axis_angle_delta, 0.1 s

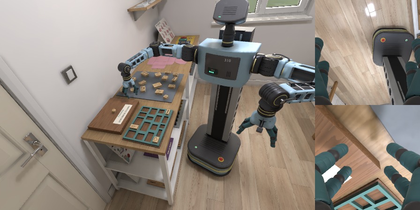R 378 -565 77, 1 1 -100, -93 36 0, 49, tips 18 -33 131, 19 33 131, -19 33 131, -19 -32 131. L 431 286 181, 0 0 -100, 0 -100 0, 112, tips 19 66 131, 19 -66 131, -19 -66 131, -19 66 131. Base. Camera 1006 268 777, -57 -52 -64, -60 79 -12

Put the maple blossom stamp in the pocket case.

right position: -5.2 -5.1 -0.1; rotation: -0.04 0.04 -1.00 9.5; thumb: 0.0 0.0 0.0; index: 0.0 0.0 0.0; middle: 0.0 0.0 -0.1; ring: 0.0 0.0 0.0
left position: 0.0 0.0 0.0; rotation: -0.16 -0.99 -0.05 0.1
base: 0.0 0.0 0.0
